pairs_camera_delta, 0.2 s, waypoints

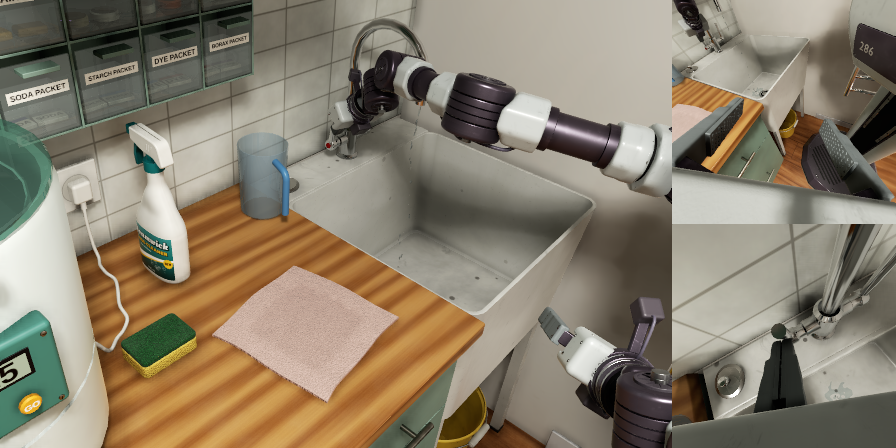R -4 -215 1416, -41 23 88, 85 -25 46, 0. L 317 150 775, 13 -12 98, 84 53 -4, 104. Camera 1048, 7 -82 -58

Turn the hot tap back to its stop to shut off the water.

R: position x=-3 y=-6 z=+4 rotation rx=+0.3 ry=+0.0 rz=+0.0 | L: position x=+0 y=+0 z=+0
